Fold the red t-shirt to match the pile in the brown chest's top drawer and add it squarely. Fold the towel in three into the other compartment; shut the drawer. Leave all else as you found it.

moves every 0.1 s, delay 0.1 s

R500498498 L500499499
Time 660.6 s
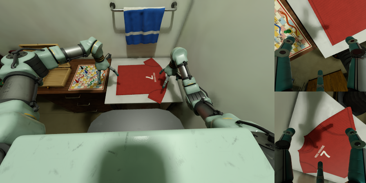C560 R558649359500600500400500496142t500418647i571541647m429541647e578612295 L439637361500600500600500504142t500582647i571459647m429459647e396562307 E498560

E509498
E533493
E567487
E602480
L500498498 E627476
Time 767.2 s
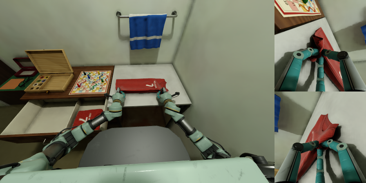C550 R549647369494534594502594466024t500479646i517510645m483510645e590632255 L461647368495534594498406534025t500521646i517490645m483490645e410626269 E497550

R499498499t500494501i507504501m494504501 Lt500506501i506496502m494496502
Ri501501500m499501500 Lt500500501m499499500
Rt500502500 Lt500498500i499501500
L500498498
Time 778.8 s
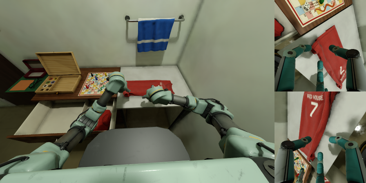C550 R522638351499580560477558422056t500464647i531518646m469518647e589602300 L471634365497586551495449586056t500536647i531482647m469482646e434619289 E497550

R497499481487513506500 L513501499490500500500
R497499481487513506500 L513500500490500499500
R497499480487513505500 L513501499490500499500
R498499480487513505500 L513501499490500499500
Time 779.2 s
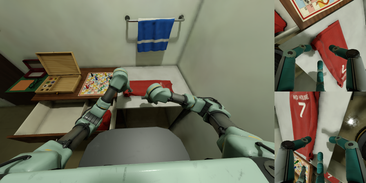C550 R522639345501587548463545419056t500464647i531518646m469518647e587601302 L475635365498591542495458591056t500536647i531482647m469482646e440616292 E497550

R498499481487513505500 L513501499490500499500
R498499481487513505500 L513501499490500499500e522489511
R498500481486513506500 L513500499490500499500
R498499481486513506500 L514500499490501500500
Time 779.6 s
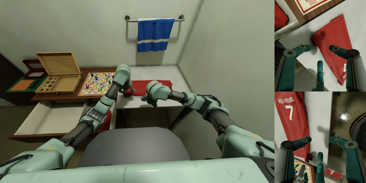C550 R521639339502593536449532420056t500464647i531518646m469518647e587599304 L479636365499595532494468595056t500536647i531482647m469482646e446613295 E497550

R498499481486513506500 L513501499490501500500
R498499480487513505500 L513501499490500500500
R497500482488512505500 L516501499490500499500
R496500484490511503500 L520501497492500499500
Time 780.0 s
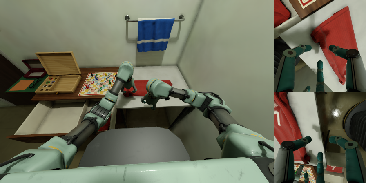C550 R521639333500598522437517424056t500464647i531518646m469518647e587596305 L483637364499598521495479598056t500536647i531482647m469482646e452609298 E497550

R495500487492510502500 L526501496493500499500
R494499489494509501500 L529501495494500500500
R494499489494508500500 L530501495495500500500e516482510
R494500489494508500500 L530502495495500500500e514481511
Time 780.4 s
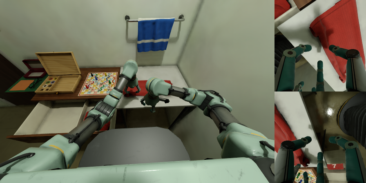C550 R519640329499599514429509430056t500464647i531518646m469518647e586594307 L491638364500599513495487599056t500536647i531482647m469482646e458605300 E497550

R494500489494508500500 L530502495495500499500e513480511
R494500490495508500500 L530502495495500499500e513479511
R493500490495508501500 L530502495495500499500e515477511
R493500490495508501500 L530502495495500499500e519478509
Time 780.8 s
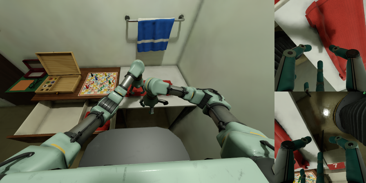C550 R518640326500600508423505436056t500464647i531518646m469518647e585592308 L501639363500600508495492600056t500536647i531482647m469482646e462599303 E497550

R494500489495508501500 L529502495495500499500
R494500489494508500500 L530502495495500499500
R495500491495507500500 L525501496496500500500
L516500496497500500500
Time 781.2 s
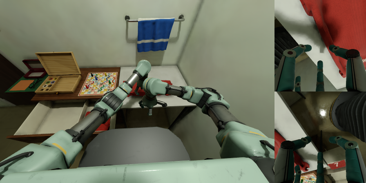C550 R516641323500600502418501443056t500464647i531518646m469518647e584592309 L510640362500600502495498600056t500536647i531482647m469482646e469593305 E497550

hold
hold
L500498498
R499498499
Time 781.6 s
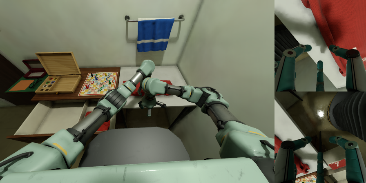C550 R515641322500600500416500445056t500464647i531518646m469518647e583592309 L513641361500600500495500600056t500536647i531482647m469482646e471591305 E497550

hold
L499498498
hold
hold
L497498497
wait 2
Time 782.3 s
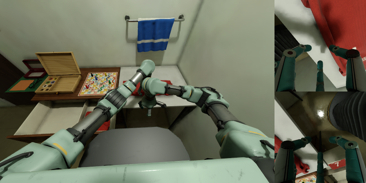C550 R515641322500600500416500445056t500464647i531518646m469518647e583591309 L513641361500600500495500600056t500536647i531482647m469482646e471592305 E497550

hold
hold
L499498498 B502499500
B509498500
B519496500
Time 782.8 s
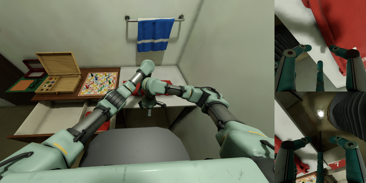C550 R515641322500600500416500445056t500464647i531518646m469518647e584592311 L513640361500600500495500600056t500536647i531482647m469482646e471592306 E497550

B530493500
B538491500
B544490500
B548489500
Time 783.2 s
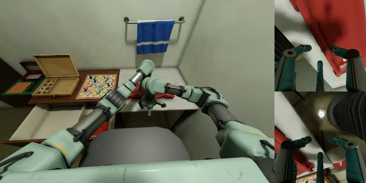C550 R515641323500600500416500445056t500464647i531518646m469518647e584592312 L513641362500600500495500600056t500536647i531482647m469482646e472591308 E497550

B550488500
B548488500
B545489500
B540491500
